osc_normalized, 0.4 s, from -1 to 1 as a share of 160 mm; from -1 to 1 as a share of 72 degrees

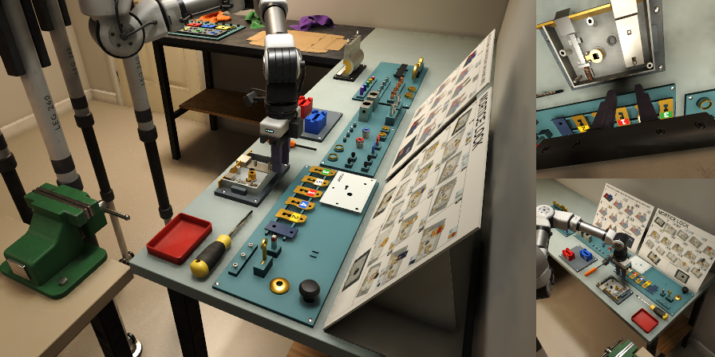R 661 -16 51, -1 0 -100, 2 100 0, 29. Camera 967 -723 529, -36 75 -56, 91 42 -2

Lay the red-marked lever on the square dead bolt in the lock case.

[0.438, -0.137, -0.073, 0.000, 0.000, 0.000, 0.46]
